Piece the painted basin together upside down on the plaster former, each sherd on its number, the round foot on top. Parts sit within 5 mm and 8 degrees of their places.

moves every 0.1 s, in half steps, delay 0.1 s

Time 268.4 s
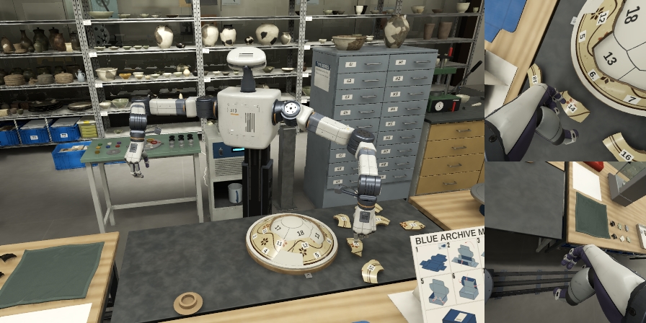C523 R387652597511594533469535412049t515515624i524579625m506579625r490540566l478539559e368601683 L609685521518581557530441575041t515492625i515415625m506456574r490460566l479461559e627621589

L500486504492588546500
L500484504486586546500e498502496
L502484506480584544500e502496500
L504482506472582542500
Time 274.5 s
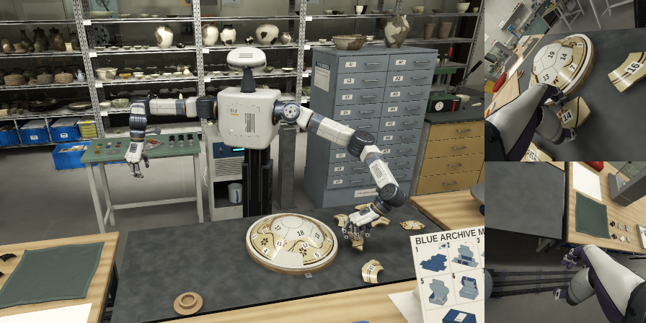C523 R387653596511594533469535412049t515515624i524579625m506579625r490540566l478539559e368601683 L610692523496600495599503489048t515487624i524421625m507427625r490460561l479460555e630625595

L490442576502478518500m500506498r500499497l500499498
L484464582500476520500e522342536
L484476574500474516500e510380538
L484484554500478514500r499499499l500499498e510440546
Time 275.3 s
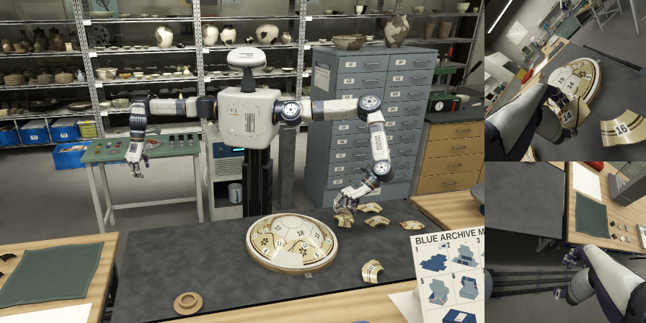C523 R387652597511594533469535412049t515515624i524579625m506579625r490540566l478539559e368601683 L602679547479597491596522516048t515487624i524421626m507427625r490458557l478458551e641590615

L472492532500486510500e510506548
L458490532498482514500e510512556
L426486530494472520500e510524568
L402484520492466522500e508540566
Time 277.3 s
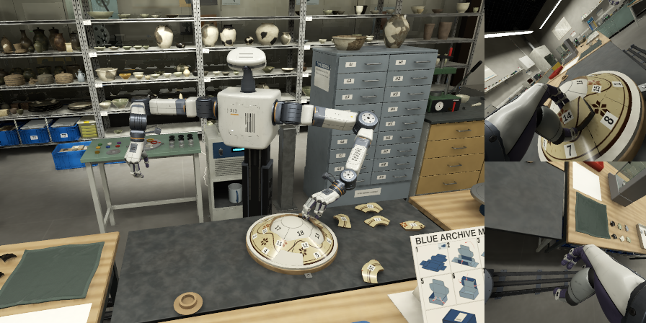C523 R387652597511594533469535412049t515515624i524579625m506579625r490540566l478539559e368601683 L569684544461589475576546546048t515487625i524421626m507427625r490458556l478458551e643612626

hold
L500500502500500500500
hold
hold
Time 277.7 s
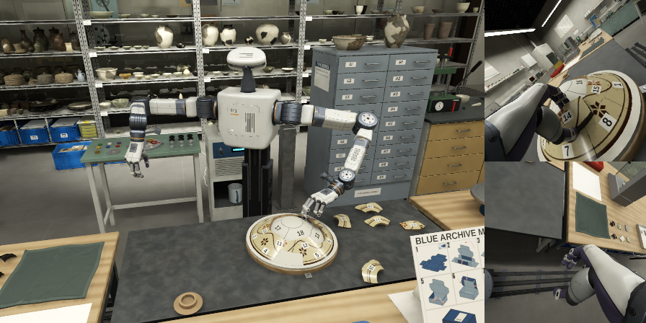C523 R387652597511594533469535411049t515515624i524579625m506579625r490540566l478539559e368601683 L568684545462589474575546548048t515487625i524421626m507427625r490458556l478458551e643612627

hold
Lm499505499r500499500
hold
Lt501493500i500503500m500503500
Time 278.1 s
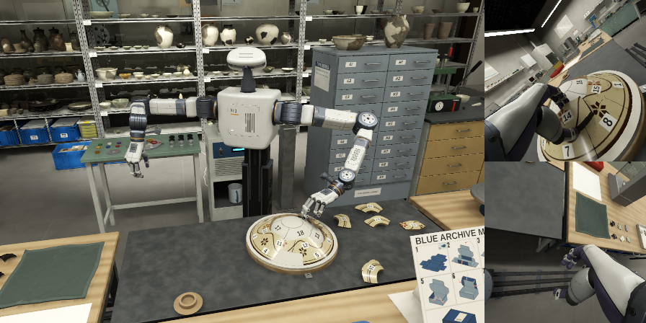C523 R387652597511594533469535412049t515515624i524579625m506579625r490540566l478539559e368601683 L568684545462589474575546548048t515487625i524421626m506427625r490457556l478458551e643612626

Lt500501500i500501500m501500500r500501500
Lt500502500i500498500m501498500
Lt500503500i500496500m500497500
Li500497500
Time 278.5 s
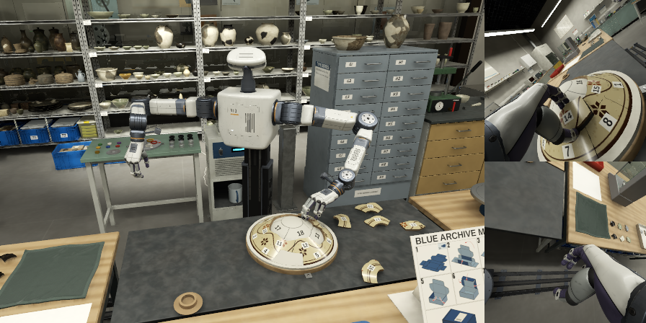C523 R387652597511594533469535412049t515515624i524579625m506579625r490540566l478539559e368601683 L568684545462589474575546548052t515490625i524420626m507426626r490458556l478458551e643612626

Lt500499500i500499500m500494500r500501502l500501502
Lr500501504l500501503
L502496502t500498500m500496500l501503504e500506510
L506492504t500498500r500501506l501501505
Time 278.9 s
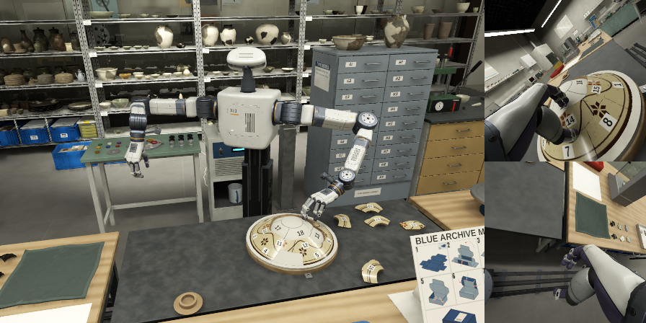C523 R387652597511594533469535412049t515515624i524579625m506579625r490540566l478539559e368601683 L568684545462589474575546548056t515490625i524418626m507420626r490459559l478460553e643612626

L508488504
L516478506r500500504l500500503e502500526
L526462508500498500500r500500502e502500542
L548460492502492498500r500500502l500500502
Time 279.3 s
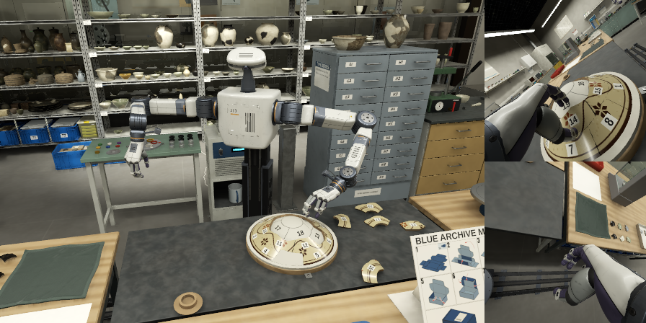C523 R387652597511594533469535412049t515515624i524579625m506579625r490540566l478539559e368600683 L571681546462589474575546548055t515488625i524418626m507419626r490460565l479461558e643613630

L572472462504486494500
L598486442508480492500
L620498441510474488500
L634504457512466486500
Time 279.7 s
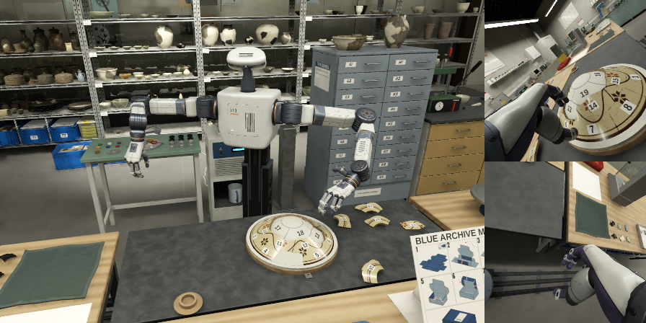C523 R387653597511594533469535412049t515515624i524579625m506579625r490540566l478539559e368600683 L587676538468591474571541558054t515488625i524418626m507419626r490460566l478461560e644610633

L640504475512462486500
L646502489514460486500
L644504497518460486500
L642504501520458486500
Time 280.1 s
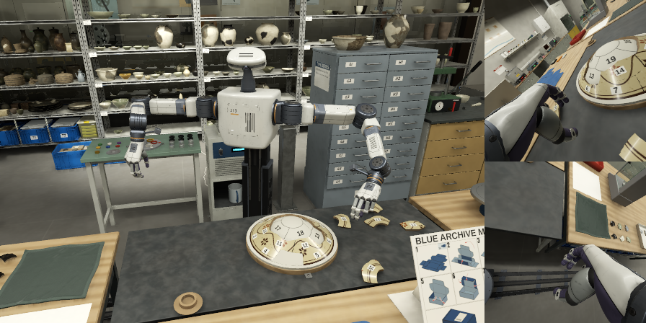C523 R387652597511594533469534411049t515515624i524579625m506579625r490540566l478539559e368600683 L617677534484596477556528578054t515488625i524418626m507419626r490460566l478461560e644605636

L644506505520456488500
L644506513520458490500
L642504521520460490500
L642504531520462492500e498474488
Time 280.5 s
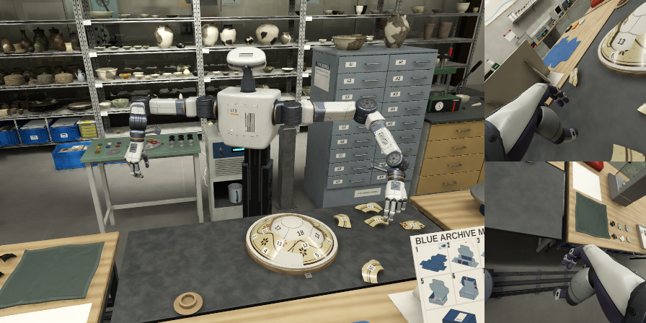C523 R387653597511594533469535412049t515515624i524579625m506579625r490540566l478539559e368600683 L647678536497599488532512594054t515488625i524418626m507419626r490460566l478461560e644599636

L638504543518464494500
L624506551516468496500
L608506556512474498500
L582512550510484498500
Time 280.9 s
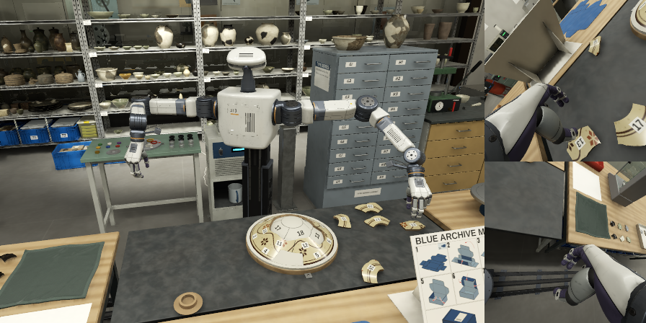C523 R387652597511594533469535412049t515515624i524579625m506579625r490540566l478539559e368600683 L674679545501600500508500600054t515488625i524418626m507419626r490460566l478461560e644595634

L556522536506490498500
L530524518504494498500
hold
hold
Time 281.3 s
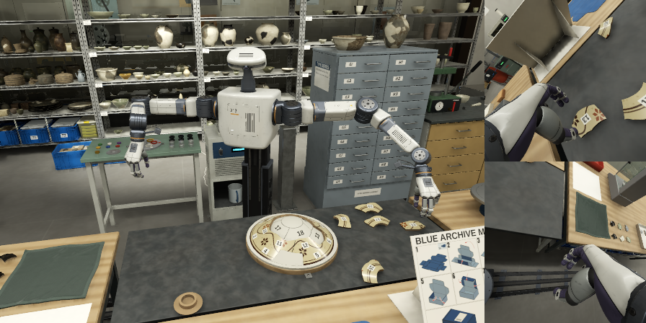C523 R387652597511594533469535412049t515515624i524579625m506579625r490540566l478539559e368600683 L685682552502600504501496600054t515488625i524418626m507419626r490460566l478461560e644597633

hold
hold
L494522502t500506500i500494500m500493500
L486544502
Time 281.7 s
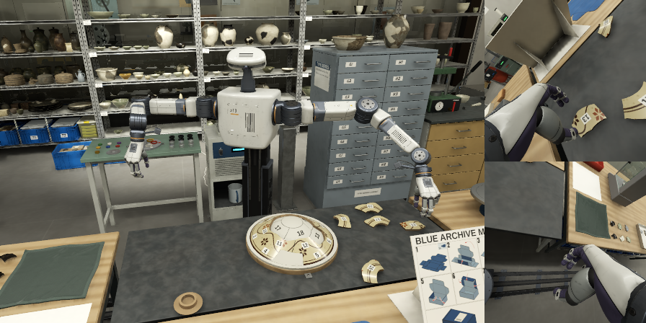C523 R387652597511594533469535412049t515515624i524579625m506579625r490540566l478539559e368600683 L684682552502600504501496600055t515488625i524418626m507419626r490460566l478461560e644597633

L484560502
L488560502
L494556504e498536492
L498546502e498538496
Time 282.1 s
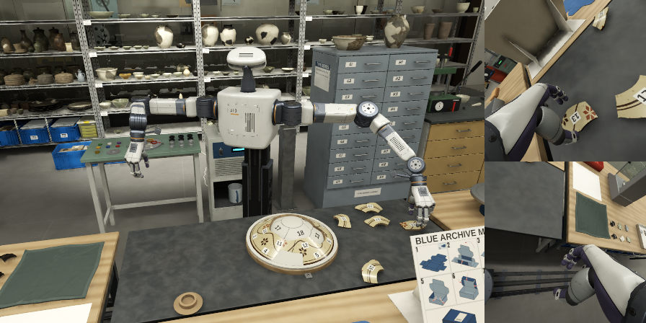C523 R387652597511594533469535412049t515515624i524579625m506579625r490540566l478539559e368600683 L682694552502600504501496600066t515494625i524412626m507412626r490460566l478461560e644601631

L500534502
L500524502
hold
L500504500
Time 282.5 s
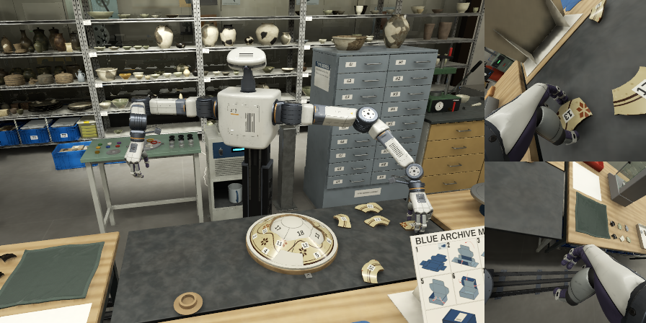C523 R387652597511594533469535411049t515515624i524579625m506579625r490540566l478539559e368600683 L682701553502600504501496600067t515494625i524412626m507412626r490460566l478461560e644607630

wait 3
Lt500496500i500504500m500505500
hold
Lm500505500
Lt500497500i500504500m500505500
